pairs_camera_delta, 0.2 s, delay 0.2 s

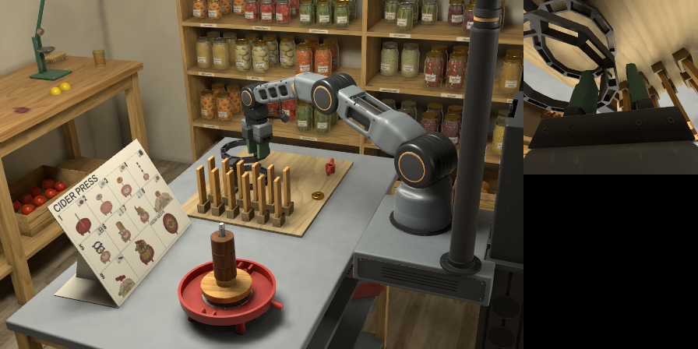R -11 -74 2042, 4 90 44, 61 32 -72, 40. Base. Camera 971, -5 -90 -44

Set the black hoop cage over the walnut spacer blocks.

position x=+1 y=+20 z=+10 rotation rx=+0.1 ry=-0.1 rz=+0.0 | base forward=+0 left=+0 turn_left=+0.0
